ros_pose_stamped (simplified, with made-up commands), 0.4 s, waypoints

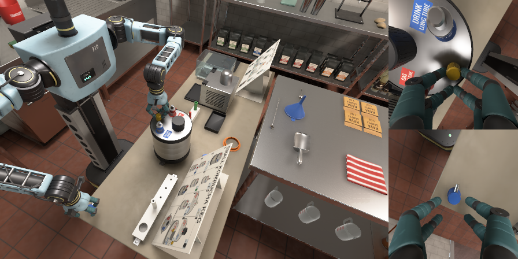R 334 -430 839, 0 0 -100, 88 48 0, 42, tips 19 -29 131, 19 29 131, -19 29 131, -19 -29 131. L 402 39 1005, 0 1 -100, -92 -40 0, 19, tips 19 18 130, 19 -17 130, -19 -5 128, -19 6 128. Base. Camera 780 -489 1682, -22 59 -78, 90 42 7
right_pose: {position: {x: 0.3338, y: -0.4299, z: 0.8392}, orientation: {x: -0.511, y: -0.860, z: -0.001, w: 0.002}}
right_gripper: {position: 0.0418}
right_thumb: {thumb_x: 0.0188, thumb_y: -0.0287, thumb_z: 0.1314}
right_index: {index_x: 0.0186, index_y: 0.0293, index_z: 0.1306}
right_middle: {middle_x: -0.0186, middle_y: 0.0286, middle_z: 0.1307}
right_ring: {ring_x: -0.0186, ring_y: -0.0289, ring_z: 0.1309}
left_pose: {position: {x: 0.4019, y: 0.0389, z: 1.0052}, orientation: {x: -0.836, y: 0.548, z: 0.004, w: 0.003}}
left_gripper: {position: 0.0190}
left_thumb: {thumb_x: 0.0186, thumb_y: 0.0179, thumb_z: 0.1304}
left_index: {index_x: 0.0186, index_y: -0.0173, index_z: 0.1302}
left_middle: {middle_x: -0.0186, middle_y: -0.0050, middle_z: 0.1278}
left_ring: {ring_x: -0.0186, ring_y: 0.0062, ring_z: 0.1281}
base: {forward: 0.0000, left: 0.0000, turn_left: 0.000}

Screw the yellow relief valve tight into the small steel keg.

right_pose: {position: {x: 0.3340, y: -0.4293, z: 0.8397}, orientation: {x: -0.510, y: -0.860, z: -0.001, w: 0.003}}
right_gripper: {position: 0.0427}
right_thumb: {thumb_x: 0.0188, thumb_y: -0.0292, thumb_z: 0.1305}
right_index: {index_x: 0.0186, index_y: 0.0296, index_z: 0.1306}
right_middle: {middle_x: -0.0186, middle_y: 0.0284, middle_z: 0.1308}
right_ring: {ring_x: -0.0186, ring_y: -0.0291, ring_z: 0.1309}
left_pose: {position: {x: 0.4118, y: 0.0413, z: 1.0052}, orientation: {x: -0.658, y: 0.753, z: 0.003, w: 0.003}}
left_gripper: {position: 0.0040}
left_thumb: {thumb_x: 0.0187, thumb_y: -0.0064, thumb_z: 0.1182}
left_index: {index_x: 0.0186, index_y: 0.0181, index_z: 0.1101}
left_middle: {middle_x: -0.0186, middle_y: 0.0215, middle_z: 0.1094}
left_ring: {ring_x: -0.0186, ring_y: -0.0201, ring_z: 0.1096}
base: {forward: 0.0002, left: 0.0000, turn_left: 0.000}
